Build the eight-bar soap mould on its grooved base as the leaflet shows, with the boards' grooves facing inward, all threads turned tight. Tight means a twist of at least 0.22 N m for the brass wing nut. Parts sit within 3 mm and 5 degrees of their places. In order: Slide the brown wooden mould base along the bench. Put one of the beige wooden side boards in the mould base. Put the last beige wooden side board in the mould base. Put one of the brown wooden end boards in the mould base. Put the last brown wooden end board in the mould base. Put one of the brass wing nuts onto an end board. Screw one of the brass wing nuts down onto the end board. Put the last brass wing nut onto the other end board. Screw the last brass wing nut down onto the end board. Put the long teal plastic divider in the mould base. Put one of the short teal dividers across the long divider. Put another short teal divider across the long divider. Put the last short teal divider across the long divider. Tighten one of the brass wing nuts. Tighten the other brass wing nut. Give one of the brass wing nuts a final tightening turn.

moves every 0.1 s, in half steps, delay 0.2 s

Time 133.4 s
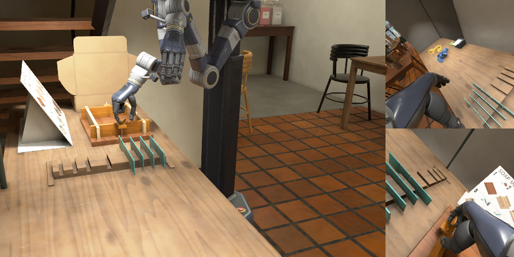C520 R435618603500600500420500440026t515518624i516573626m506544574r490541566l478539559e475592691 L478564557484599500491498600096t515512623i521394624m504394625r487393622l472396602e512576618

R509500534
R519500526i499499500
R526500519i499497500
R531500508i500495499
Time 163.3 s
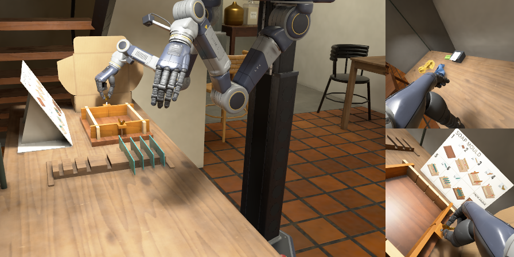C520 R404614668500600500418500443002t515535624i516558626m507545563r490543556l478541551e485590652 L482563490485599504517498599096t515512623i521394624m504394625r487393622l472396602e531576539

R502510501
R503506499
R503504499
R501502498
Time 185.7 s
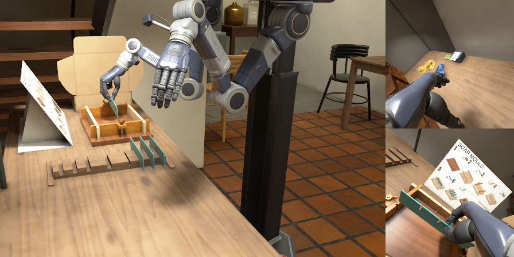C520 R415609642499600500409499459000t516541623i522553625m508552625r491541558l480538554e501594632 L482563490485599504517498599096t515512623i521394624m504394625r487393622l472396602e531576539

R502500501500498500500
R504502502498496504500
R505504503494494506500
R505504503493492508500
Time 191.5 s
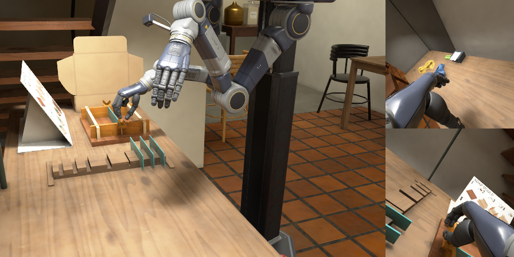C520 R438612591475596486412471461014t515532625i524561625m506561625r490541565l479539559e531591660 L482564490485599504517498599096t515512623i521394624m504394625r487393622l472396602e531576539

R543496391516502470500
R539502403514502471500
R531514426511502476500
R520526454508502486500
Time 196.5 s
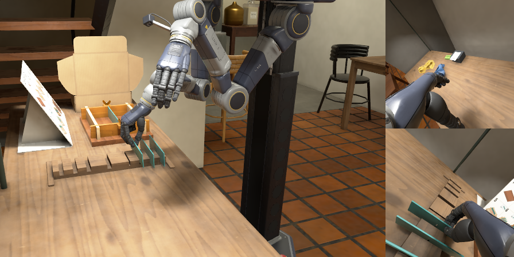C520 R452623559502600501407502463000t515541624i524554625m506554625r490541558l479538554e507595637 L482564490485599504517498599096t515512623i521394624m504394625r487393622l472396602e531576539

R485432556482524515500
R480450578476534523500
R476464590471538528500
R474470590469540528500
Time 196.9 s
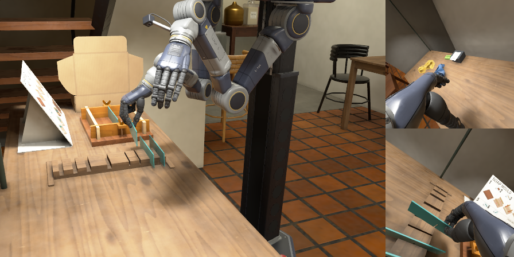C520 R449608567492599491403491476000t515542624i524554625m506554625r490541558l479538554e509595639 L482564490485599504517498599096t515512623i521394624m504394625r487393622l472396602e531576539

R473474590471540528500
R474476590473542524500
R471478596476546519500
R467482603479550514500
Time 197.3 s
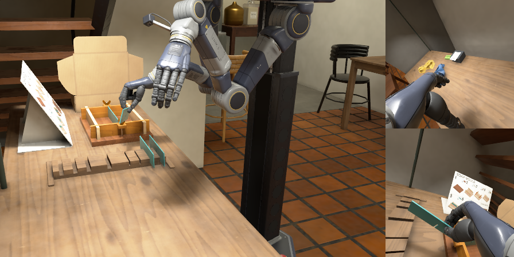C520 R442601586467592476405469510000t515542624i524554625m506554625r490541558l479538554e522594656 L482563490485599504517498599096t515512623i521394624m504394625r487393622l472396602e531576539

R462488607485552503500
R459494608490554492500
R460500603496552482500
R461506597501548473500
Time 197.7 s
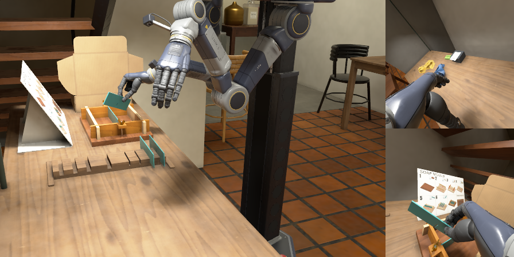C520 R433598609453586479419467548000t515542624i524554625m506554625r490541558l479538554e531591662 L482563490485599504517498599096t515512623i521394624m504394625r487393622l472396602e531576539

R463510589503544465500
R465512586505542462500
R464514583505540462500
R465514581505538462500
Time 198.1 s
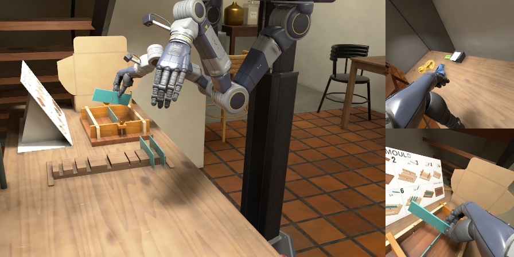C520 R425600631468594494436483575000t515542624i524554625m506554625r490541558l479538554e522594649 L482563490485599504517498599096t515512623i521394624m504394625r487393622l472396602e531576539

R471514571505534466500
R478516557504528475500
R488524534503516486500
R496530516503508495500
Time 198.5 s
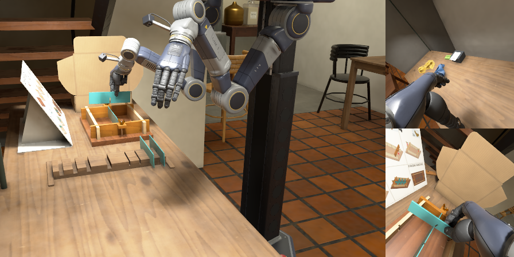C520 R419604647494600502455495589000t515542624i524554625m506554625r490541558l479538554e503594637 L482564490485599504517498599096t515512623i521394624m504394625r487393622l472396602e531576539

R500520504
R502506501500500500500
hold
hold
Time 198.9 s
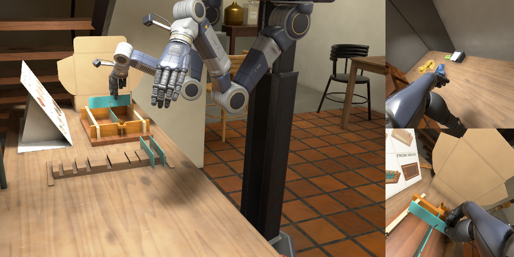C520 R418609651499600504460496592000t515542624i524554625m506554625r490541558l479538554e499594635 L482563490485599504517498599096t515512623i521394624m504394625r487393622l472396602e531576539

R502504501504500502500
R504508500504500505500
R504510500
R503510499
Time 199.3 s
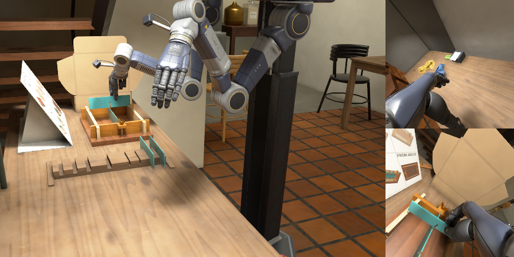C520 R418610651498600505460495592000t515542624i524554625m506554625r490541558l479538554e499594636 L482564490485599504517498599096t515512623i521394624m504394625r487393622l472396602e531576539

R502510501
R502510501
R502508501
R503506499
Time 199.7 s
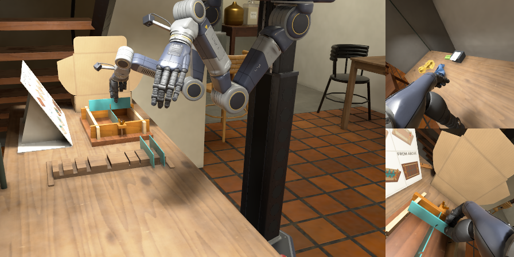C520 R418612651497600505460494592000t515542624i524554625m506554625r490541558l479538554e501594636 L482563490485599504517498599096t515512623i521394624m504394625r487393622l472396602e531576539

R503506499
R502506501
hold
hold
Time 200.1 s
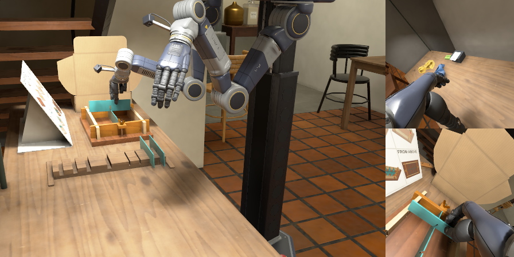C520 R418614651497600505460494592000t515542624i524554625m506554625r490541558l479538554e502594637 L482563490485599504517498599096t515512623i521394624m504394625r487393622l472396602e531576539

hold
R503496499
R503494499
R504496502
hold
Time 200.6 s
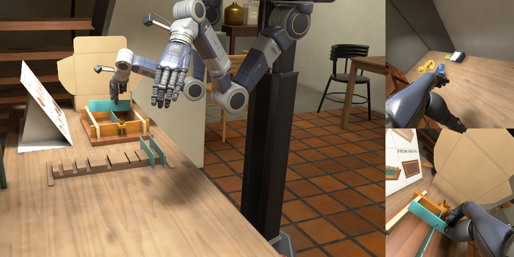C520 R418614651497600505460494592000t515542624i524554625m506554625r490541558l479538554e502594637 L482563490485599504517498599096t515512623i521394624m504394625r487393622l472396602e531576539

R504500500
R504500497
R504500497
hold
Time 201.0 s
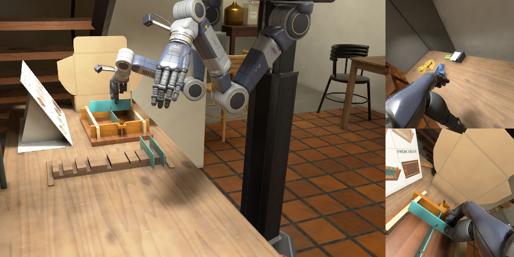C520 R418614651497600505460494592000t515542624i524554625m506554625r490541558l479538554e503594637 L482563490485599504517498599096t515512623i521394624m504394625r487393622l472396602e531576539

R502500501
R501500503
R500498504
R500498504
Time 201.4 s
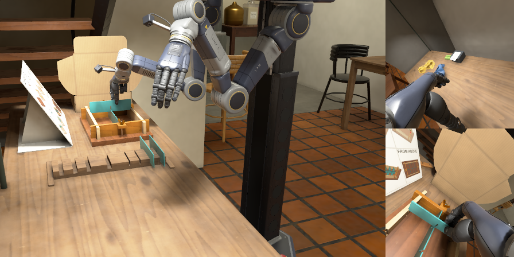C520 R419614650497600505460494592000t515542624i524554625m506554625r490541558l479538554e503594637 L482563490485599504517498599096t515512623i521394624m504394625r487393622l472396602e531576539

hold
hold
hold
R503500499
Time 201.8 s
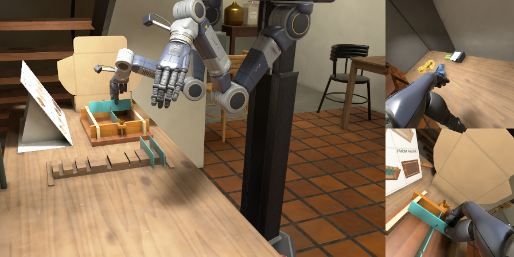C520 R418614651497600505460494592000t515542624i524554625m506554625r490541558l479538554e503594637 L482563490485599504517498599096t515512623i521394624m504394625r487393622l472396602e531576539

R504502497
R501502498
hold
hold
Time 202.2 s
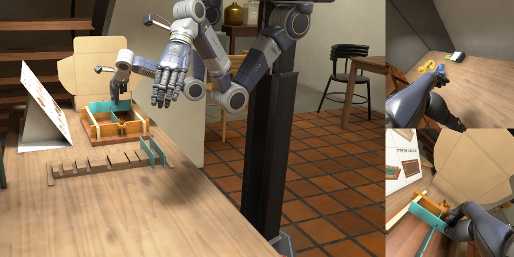C520 R418615651497600505460494592000t515542624i524554625m506554625r490541558l479538554e503594637 L482563490485599504517498599096t515512623i521394624m504394625r487393622l472396602e531576539

hold
R503506499502500501500
R503512499
R503514499
R503514499
